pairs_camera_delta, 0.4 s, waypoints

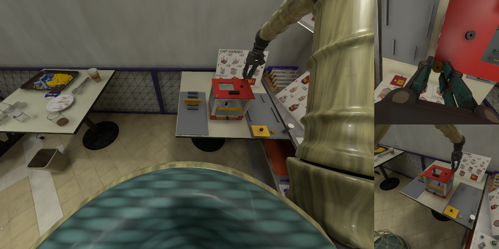R 414 -340 863, -1 58 81, -100 -4 2, 24. Base. Camera 767, 0 -58 -81

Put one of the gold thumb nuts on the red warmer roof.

position x=-1 y=+2 z=+2 rotation rx=+0.1 ry=+0.0 rz=+0.0 grip=-24 | base forward=+0 left=+0 turn_left=+0.0
